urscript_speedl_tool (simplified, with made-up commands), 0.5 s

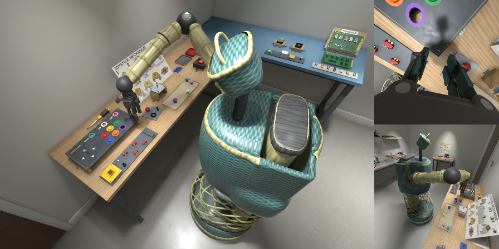R -366 871 776, -1 100 -1, 19 1 98, 43. Base. Camera 980, -4 79 61, 100 5 0

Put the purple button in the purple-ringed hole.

speedl(in_tool([-0.164, 0.204, -0.002, 0.00, 0.00, 0.22]), a=5)
rq_move(157)
set_base([0.000, 0.000, 0.000])
